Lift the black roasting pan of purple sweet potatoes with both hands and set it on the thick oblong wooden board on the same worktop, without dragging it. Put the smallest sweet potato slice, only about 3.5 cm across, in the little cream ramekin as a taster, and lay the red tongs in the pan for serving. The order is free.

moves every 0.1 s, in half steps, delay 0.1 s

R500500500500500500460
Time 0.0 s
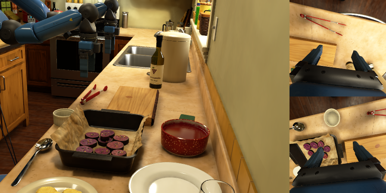C519 R448582557500600500510500599094e372548565 L459580664500600500511500599094e384547672

R502498493499500498460
R509498481499500496460
R521498461500500492500
R533498437498500486500
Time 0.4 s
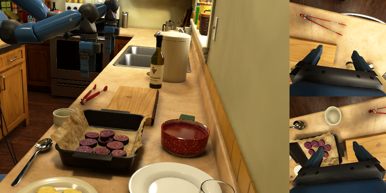C519 R451582553503600500510500599079e373547563 L460581664500600500511500599094e384547672

R541498421499500482471
R545496412499500480500
R550494406496500478500
R550496406496500478500 L498498501
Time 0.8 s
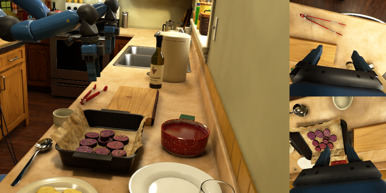C519 R461582533518598498510500599050e374541554 L460581664500600500511500599094e384547672

R547496411498500478500
R544494418499500480500
R535494437498500484500
R522496459497500488500
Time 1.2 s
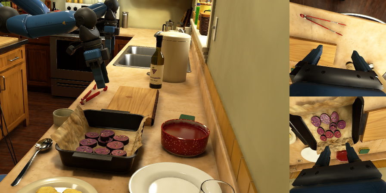C519 R470581516531595497510500599050e377532545 L459580664500600500511500599094e384547672

R511498478
R504498493499500498500
hold
hold
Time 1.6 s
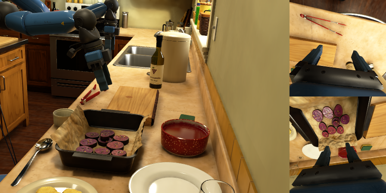C519 R472581513534594496510500599050e377529543 L459580664500600500511500599094e384547672

hold
hold
R498500501 L500500500
R498506501e498512501 L500506500e500508500
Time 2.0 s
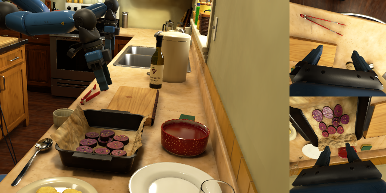C519 R472581513534594496510500599050e377530543 L459581664500600500511500599094e384547672

R500518500e498524501 L498518501e500520500
R501532502e500534500 L498532501e500534500
R500542500e500542500 L500542500e500540500
R500552500e498546501 L502552499e498544501
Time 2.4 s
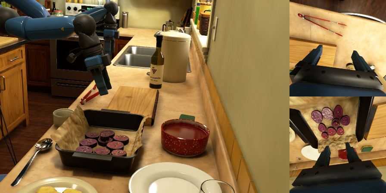C519 R472588513534594496510500599050e377537543 L459587664500600500511500599094e384554672

R500552500e498544501 L500552500e498546501
R500544500e500542500 L498544501e498544501
R500540500e500542500 L498542501e500542500
R498540501e500544500 L498540501e500542500
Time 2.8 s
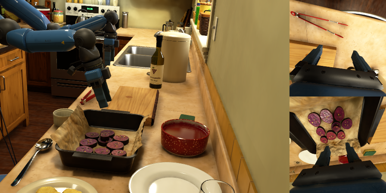C519 R472599513534594496510500599050e377546543 L460599664500600500511500599094e384564672

R500542500e498544501 L498542501e500542500
R500540500e500544500 L500540500e500542500
R500542500e500544500 L500542500e500542500
R500542500e500544500 L500542500e500542500
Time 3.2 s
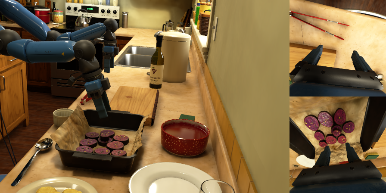C519 R472609513534594496510500599050e377556543 L459608664500600500511500599094e384574672

R500540500e500544500 L500542500e500542500
R500538500e500544500 L500538500e500542500
R498532501e500544500 L498530501e502540499
R498520501e500532500 L498520501e502528499
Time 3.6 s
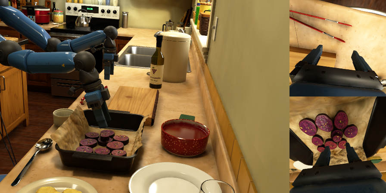C519 R472617513534594496510500599050e377566543 L459617664500600500511500599094e384583672

hold
hold
hold
hold
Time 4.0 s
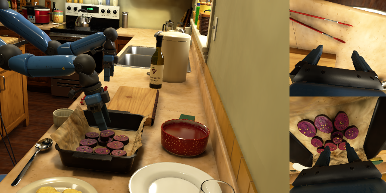C519 R472618513534594496510500599050e377567543 L459618664500600500511500599094e384585672

hold
R500510500
R500520500
R500534500
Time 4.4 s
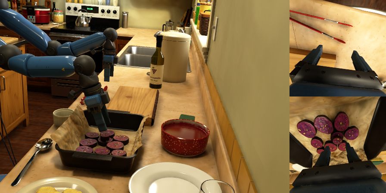C519 R472620513534594496510500599050e377567543 L459618664500600500511500599094e384585672

R500542500
R500536500
R500522500
R500510500
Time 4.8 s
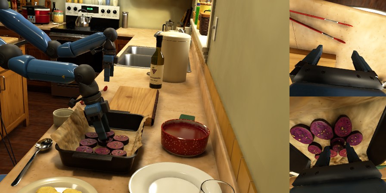C519 R472628513534594496510500599050e377567543 L459618664500600500511500599094e384585672

R498504501
hold
R498500501500500500497
hold
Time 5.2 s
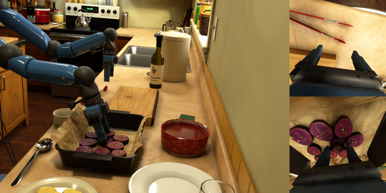C519 R472629513534594496510500599050e377567543 L459618664500600500511500599094e384585672

hold
R500498500
R500498500500500500497
hold
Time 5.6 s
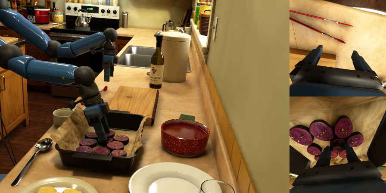C519 R472629513534594496510500599044e377567543 L459618664500600500511500599094e384585672

R500500500500500500497
hold
R498498501499500498497
hold
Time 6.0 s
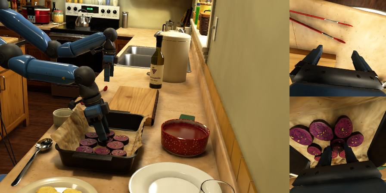C519 R472628513534594496510500599038e377568543 L459618664500600500511500599094e384585672

R498500501500500500497
R500500500
R500500500500500500497
hold
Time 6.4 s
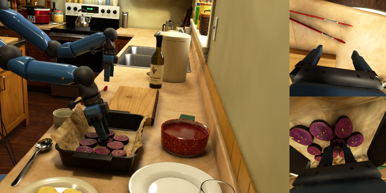C519 R472629513534594496510500599034e377568543 L459618664500600500511500599094e384585672

R500500500500500500497
hold
hold
R498488501
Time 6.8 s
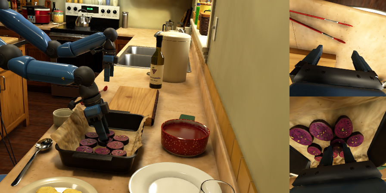C519 R472629513534594496510500599034e377568543 L459618664500600500511500599094e384585672

R498472501
R497452503
R492436508499500498500
R479444522498500494500
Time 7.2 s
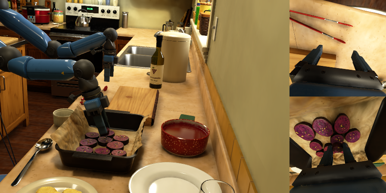C519 R471619514535594496510500599034e376571544 L459618664500600500511500599094e384585672

R466462534500500492500
R457472540500500492500
R447472551499500490500
R439472560499500488500
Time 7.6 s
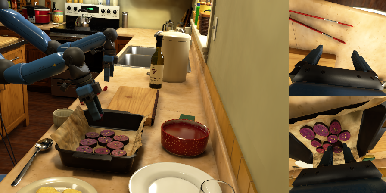C519 R462611523542591495510500599033e367588549 L459618664500600500511500599094e384585672

R434472565499500488500
R433472566499500488500
R434474565498500486500
R434474565496500486500
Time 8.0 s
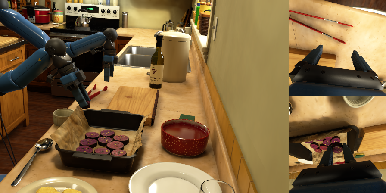C519 R447605537551586494511501599033e355602557 L459618664500600500511500599094e384585672

R434474565497500488500
R434482563499500490500
R437510560501498502500
R445542552502498514500
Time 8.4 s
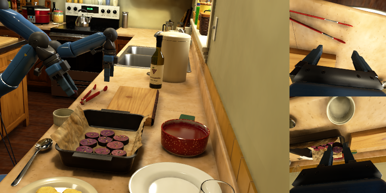C519 R432602551556583493510502599033e345611565 L459618664500600500511500599094e384585672

R465564530504500522500
R482572511505500526500
R495558503504500522500
R498536501502500514500
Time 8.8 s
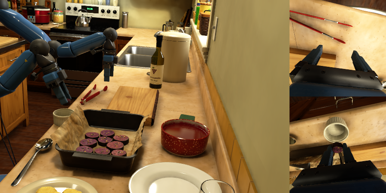C519 R427616555541591495510501599033e341613567 L459618664500600500511500599094e384585672

R498514501
hold
hold
hold
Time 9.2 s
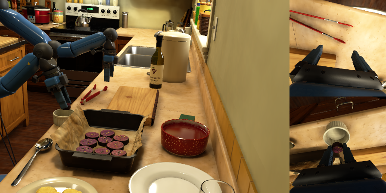C519 R427618556539592495510501599033e341613567 L459618664500600500511500599094e384585672

R500508500501500504490
R498518501502500506490
R498528501501500510490
R496536501502500514500
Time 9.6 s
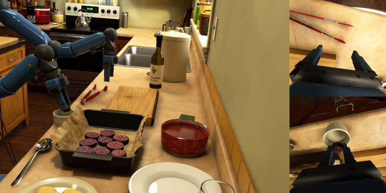C519 R427622556535594496510501599033e342613567 L459618664500600500511500599094e384585672

R497540503502500516500
R496540501502500516500
R498530501501500512500
R498518501502500506510
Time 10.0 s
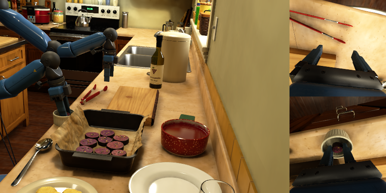C519 R426630556524597497510500599033e343612567 L459618664500600500511500599094e384585672

R498508501501500502506
hold
hold
hold
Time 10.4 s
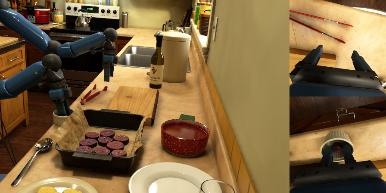C519 R426631556523597498510500599039e343612567 L459618664500600500511500599094e384585672

hold
hold
hold
R500486500499500496500
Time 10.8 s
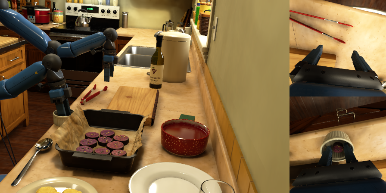C519 R426631556523597497510500599039e343612567 L459618664500600500511500599094e384585672

R500470500499500490500 L499498498499500498460
R500448500498500486500 L503494487498500492500
R502428493498500484515 L507486471498500484500
R514424467498500484500 L509474448496500478500
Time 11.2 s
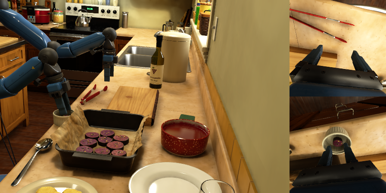C519 R427620555532595496510501599039e343612566 L460616661506600499511501599078e382587671

R527432439497500482500 L512464427496500476500
R535442422499500482500 L516458411496500478500
R538450417500498484500 L516456403495500481500
R540454415500498485500 L516452403495500481500
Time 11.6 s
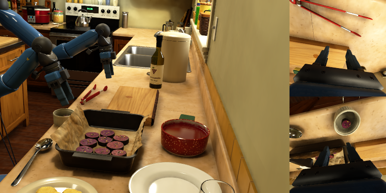C519 R434607540544589496509500600054e349607559 L463608642523597495511502599054e381587662

R538452417500500485500 L514452405495500481500
R536450418498500486500 L514452405495502481500
R536450418501498487500 L514452405497502480500
R538452417501498487500 L514450405496500478500
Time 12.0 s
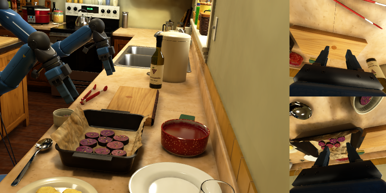C519 R442596521553585497508499600054e356599547 L467597621537592492512504599054e380582652

R538452416501500487500 L514452403494500479500
R538452417503500487500 L516450403494500479500
R536450418502500485500 L516450405496500478500
R536450418500500485500 L514452405496500478500
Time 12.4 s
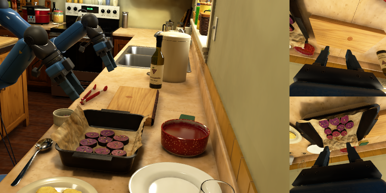C519 R451585502561579498507496600054e360588536 L470586599552585489512505599054e379575640

R538450417500500484500 L512450406496500478500
R538450417502500483500 L514448403496500476500
R538452417502500483500 L514450403496502476500
R538450417499500482500 L512450406496502476500
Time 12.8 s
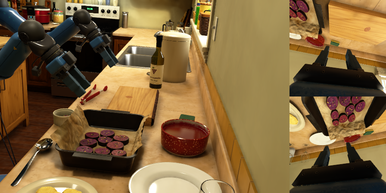C519 R460575484570571500506494600054e363574525 L473575577565574487514505599054e377566629

R537450420499500482500 L513448408494500477500
R534454425500500484500 L514452412494500479500
R532458434500500484500 L512456420497500480500
R523470453501500487500 L507468442498500484500
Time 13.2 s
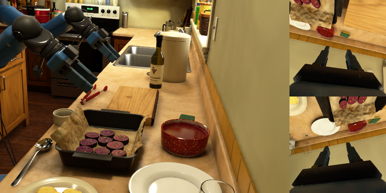C519 R467564466579561500505493600054e364557515 L476565558577562485514506599054e375550619

R514482474500500494500 L504480468497502490500
R506492490499500496500 L503492487
R502496499 L502498499
hold
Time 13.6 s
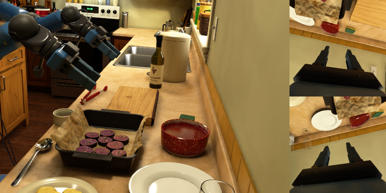C519 R469562463581558500505493600054e364552513 L477562553579559484515507599054e374544617

hold
hold
R501506502 L500504500
R501516502e501516502 L500514500e500516500
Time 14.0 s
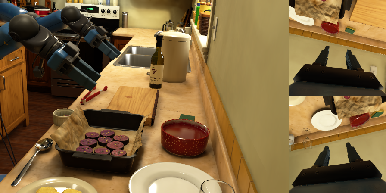C519 R469563463581558500505493600054e364552514 L477563553579559483516507599054e374545617

R501526502e500528500 L501526502e500530500
R500536500e500538500 L501536502e500540500
R500542500e500542500 L500542500e500544500
R498552501e498548501 L500554500e498550501
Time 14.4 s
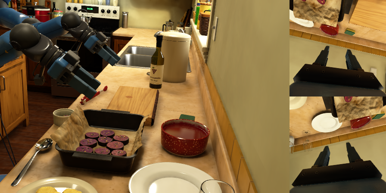C519 R469571463581559500505493600054e364560514 L477571553579559484515507599054e374553617

R498546501e500544500 L500546500e498544501
R500540500e500540500 L498540501e500540500
R500536500e500538500 L498538501e500540500
R498538501e500540500 L498540501e500542500
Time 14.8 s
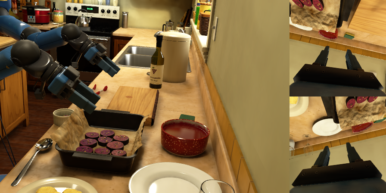C519 R469581463581558500505493600054e364570514 L477581553579559484516507599054e374563617

R498540501e500540500 L500540500e500540500
R500538500e500538500 L500538500e500538500
R500538500e500540500 L500538500e500540500
R501542502e500544500 L499542502e500544500
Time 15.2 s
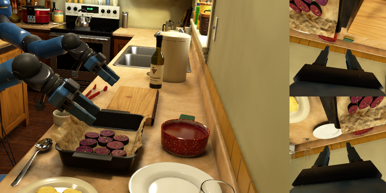C519 R469590463581558500505493600054e364579514 L477590553579559483516507599054e374572617

R499540502e500542500 L499538502e500542500
R498536501e500538500 L500536500e500538500
R500538500e500538500 L500538500e500538500
R500538500e500538500 L500538500e500540500
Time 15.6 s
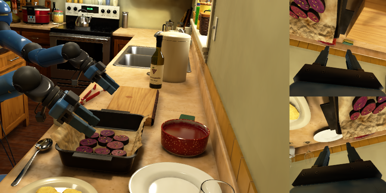C519 R469599463581558500505493600054e364588514 L477599553579559483516507599054e374581617

R500540500e500542500 L500540500e500542500
R498540501e500542500 L500542500e500544500
R498538501e500540500 L498538501e500542500
R500530500e500534500 L498530501e500536500
